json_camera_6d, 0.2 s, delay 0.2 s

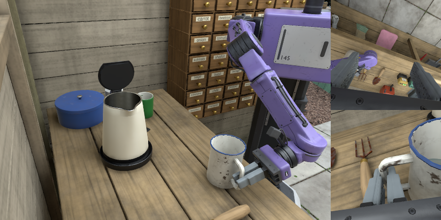R 201 190 676, -89 46 -3, -26 -46 85, 11. L 603 -173 642, -21 92 32, 63 38 -67, 94. Camera 1360, 3 -88 -48
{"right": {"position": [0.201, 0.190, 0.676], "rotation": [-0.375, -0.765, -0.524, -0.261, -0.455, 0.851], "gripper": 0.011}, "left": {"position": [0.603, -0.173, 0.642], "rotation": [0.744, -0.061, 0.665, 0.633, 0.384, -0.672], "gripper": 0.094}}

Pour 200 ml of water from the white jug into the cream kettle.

{"right": {"position": [0.166, 0.143, 0.635], "rotation": [-0.375, -0.770, -0.516, -0.220, -0.467, 0.856], "gripper": 0.000}, "left": {"position": [0.603, -0.173, 0.643], "rotation": [0.744, -0.060, 0.665, 0.633, 0.384, -0.673], "gripper": 0.094}}
